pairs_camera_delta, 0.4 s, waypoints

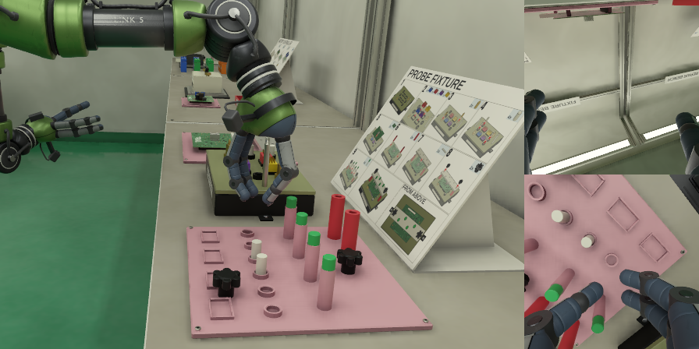R -5 25 761, -9 95 30, -85 -23 48, 17, tips 0 -17 146, 12 17 147, -12 17 147. L -428 -149 1287, 88 -36 32, -46 -40 79, 126, tips 0 75 145, 12 -74 147, -12 -74 147. Base. Camera 325, 6 -96 -28

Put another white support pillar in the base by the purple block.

R: position x=+0 y=+38 z=-43 rotation rx=-0.3 ry=-0.1 rz=-0.5 grip=+1 thumb thumb_x=+0 thumb_y=+0 thumb_z=+0 index index_x=+0 index_y=+0 index_z=+0 middle middle_x=+0 middle_y=+1 middle_z=+0 | L: position x=+0 y=+0 z=+1 thumb thumb_x=+0 thumb_y=+0 thumb_z=+0 index index_x=+0 index_y=+0 index_z=+0 middle middle_x=+0 middle_y=+0 middle_z=+0 | base forward=+0 left=+0 turn_left=+0.0
